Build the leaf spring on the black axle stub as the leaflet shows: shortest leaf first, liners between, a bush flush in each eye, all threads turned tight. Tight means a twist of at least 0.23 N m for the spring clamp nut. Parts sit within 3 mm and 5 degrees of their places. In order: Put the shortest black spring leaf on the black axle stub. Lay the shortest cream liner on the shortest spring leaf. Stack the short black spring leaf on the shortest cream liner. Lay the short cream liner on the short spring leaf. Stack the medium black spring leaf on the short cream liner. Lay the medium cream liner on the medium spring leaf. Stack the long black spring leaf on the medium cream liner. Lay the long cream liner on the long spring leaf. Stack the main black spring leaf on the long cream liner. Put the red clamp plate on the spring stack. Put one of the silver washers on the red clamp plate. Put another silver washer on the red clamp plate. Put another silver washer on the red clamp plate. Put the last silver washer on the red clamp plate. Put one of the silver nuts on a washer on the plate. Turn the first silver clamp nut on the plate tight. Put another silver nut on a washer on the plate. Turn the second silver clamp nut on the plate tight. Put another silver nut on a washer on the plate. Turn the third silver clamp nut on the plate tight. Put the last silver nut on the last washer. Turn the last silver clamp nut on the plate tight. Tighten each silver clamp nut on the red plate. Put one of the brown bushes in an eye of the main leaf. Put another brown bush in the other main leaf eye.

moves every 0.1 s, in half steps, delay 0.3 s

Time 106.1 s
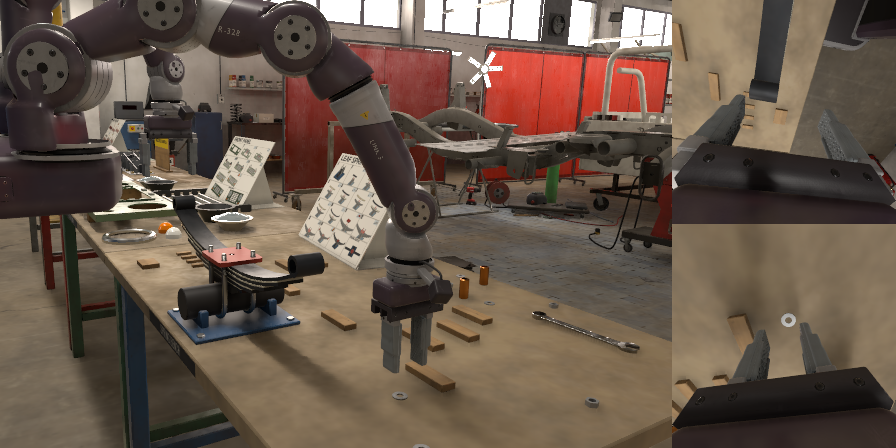C512 R529596450500600501415500447040e488481447 L408543584500600500415500447094e383429551

hold
L497500500
hold
R497502500500500500496
R495522497
R492544494
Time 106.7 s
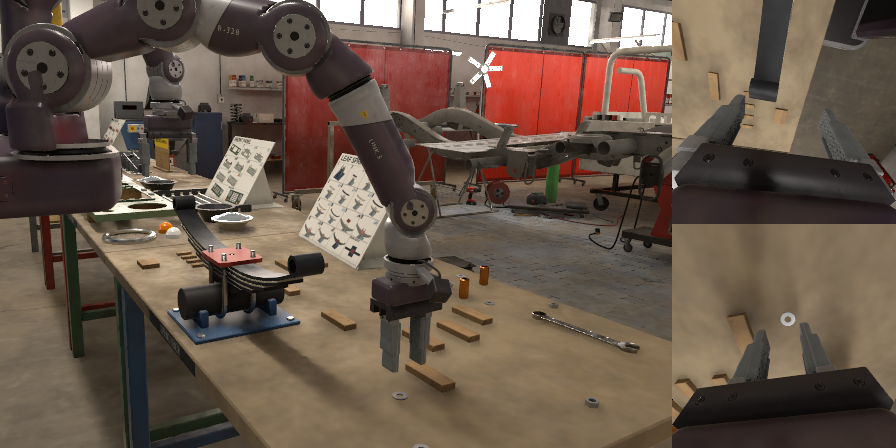C512 R528596450500600501415500447040e488481447 L407543584500600500415500447094e383430551

R492552494
R496544495499500498500
R497530497
R496516498
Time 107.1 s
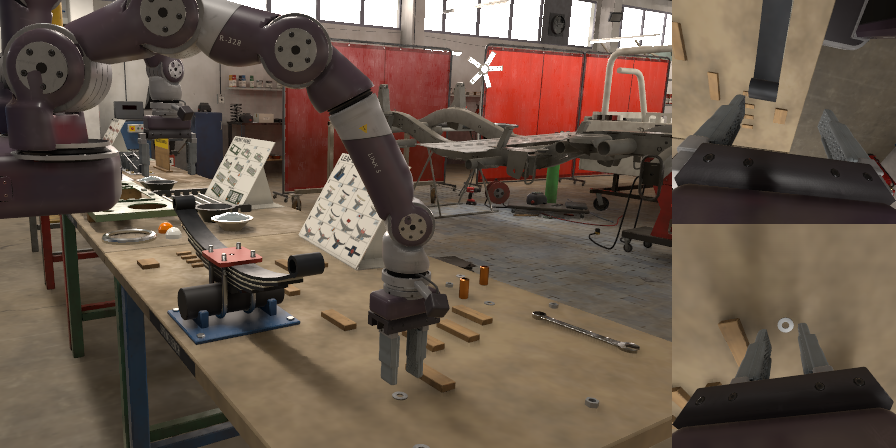C512 R527602449499600501415500447036e489485447 L407543584500600500415500447094e383430551

R497506500
hold
hold
hold
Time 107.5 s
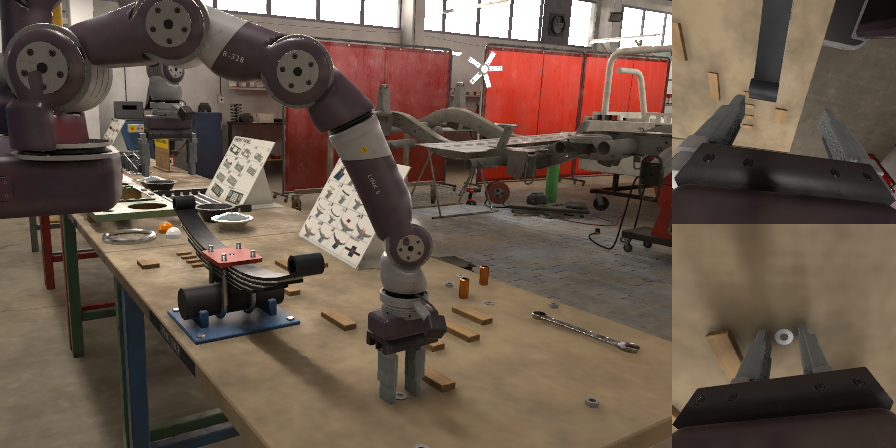C512 R527608449500600500415500447036e489492447 L407543584500600500415500447094e383429551

R497500500
R497498500500502500497
R497498500500502500497
R500498500500500500497
hold
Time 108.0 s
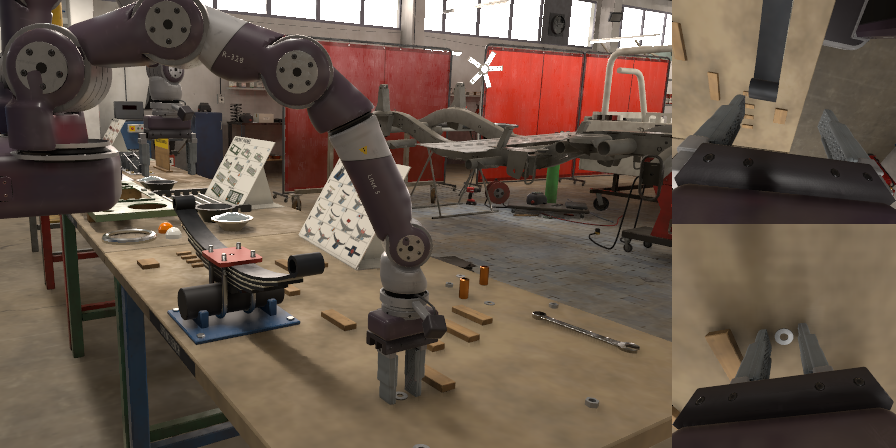C512 R527608448500600500415500448033e489492447 L407543584500600500415500447094e383430551

R498498501502500499497
hold
R497498500500500500497
hold
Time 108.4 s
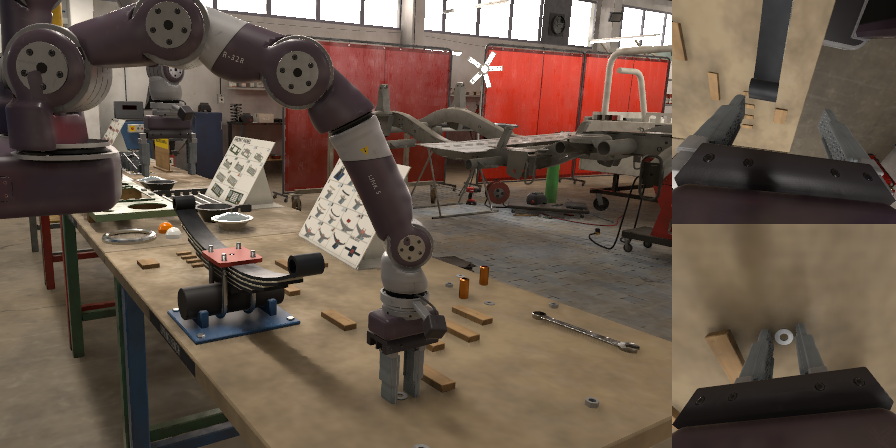C512 R527608449500600500415500448028e489492447 L407543584500600500415500447094e383430551

R499498498500500500497
hold
R497498500500500500497
hold
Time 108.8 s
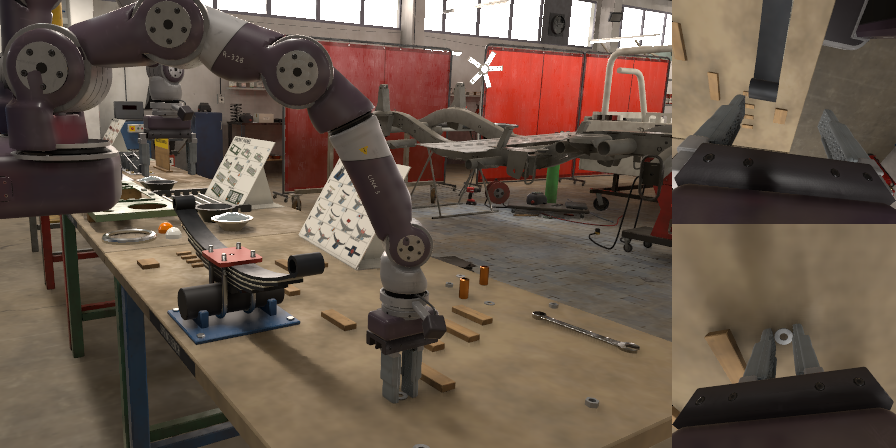C512 R527608449500600500415500448022e489492447 L407543584500600500415500447094e383430551

R498498501500500500497
R500498500500500500497
R500498500500500500497
R497498500499500498497
R497498500500500497497
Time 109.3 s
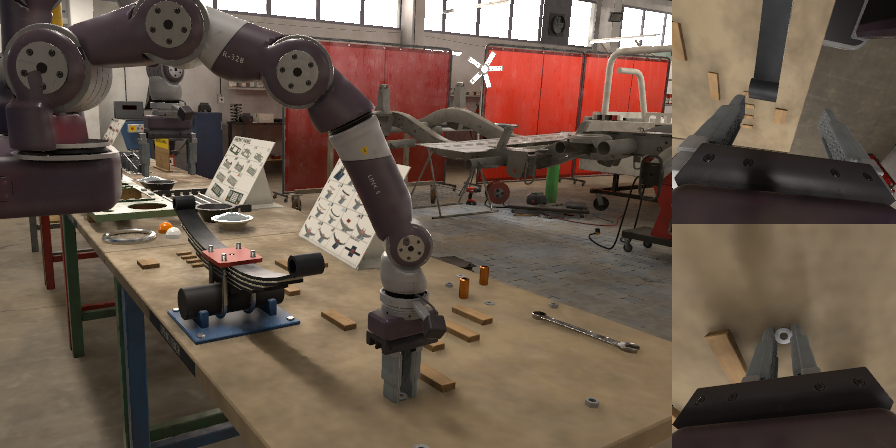C512 R527608449499600500415500448021e489492447 L407543584500600500415500447094e383430551

R497498500502500499497
R499498498500500500497
R499498498500500500497
R498494501500500500497
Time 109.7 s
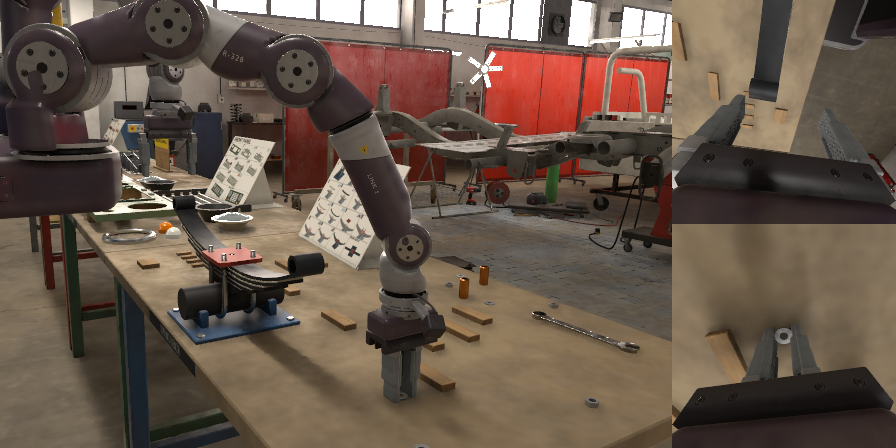C512 R527608449500600500415500448021e489491447 L407543584500600500415500447094e383430551

R497472500
R494444502
R489414509
R482398518
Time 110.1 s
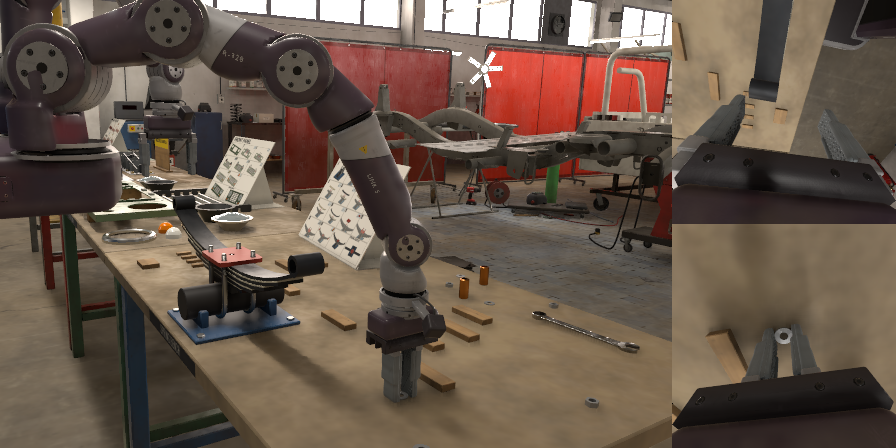C512 R527606449500600500415500448021e489490447 L407543584500600500415500447094e383430551

R474392528
R466396534
R457410548
R446426560
